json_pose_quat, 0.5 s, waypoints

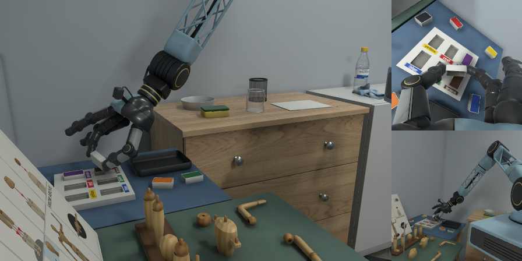R 841 -64 69, 56 45 -69, 78 -57 27, 44, tips 0 -36 176, 30 106 170, 0 31 178, -30 106 170. Base. Camera 540 679 349, 9 -96 -28, -100 -9 -1
{"arm": {"position": [0.841, -0.064, 0.069], "rotation": [0.057, -0.796, -0.461, -0.387], "gripper": 0.044, "thumb": [0.000, -0.036, 0.176], "index": [0.030, 0.106, 0.170], "middle": [0.000, 0.031, 0.178], "ring": [-0.030, 0.106, 0.170]}, "base": [0.000, 0.000, 0.000]}

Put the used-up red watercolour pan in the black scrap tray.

{"arm": {"position": [0.801, -0.092, 0.072], "rotation": [0.058, -0.798, -0.538, -0.265], "gripper": 0.029, "thumb": [0.000, -0.030, 0.175], "middle": [0.000, 0.023, 0.176]}}
